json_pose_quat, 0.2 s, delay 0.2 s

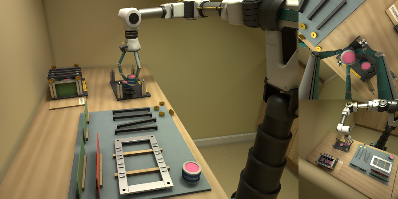R 458 -483 113, 0 1 -100, 29 -96 -1, 48, tips 0 -28 199, 27 16 199, -27 16 199. Base. Camera 683 558 521, -26 -86 -44, -96 28 1
{"arm": {"position": [0.458, -0.483, 0.113], "rotation": [0.003, -0.990, -0.144, 0.001], "gripper": 0.048, "thumb": [0.000, -0.028, 0.199], "index": [0.027, 0.016, 0.199], "middle": [-0.027, 0.016, 0.199]}, "base": [0.000, 0.000, 0.000]}

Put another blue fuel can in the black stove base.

{"arm": {"position": [0.464, -0.541, 0.062], "rotation": [-0.001, -0.990, -0.142, 0.001], "gripper": 0.033, "thumb": [0.000, -0.012, 0.195], "index": [0.006, 0.003, 0.193], "middle": [-0.004, 0.003, 0.191]}}
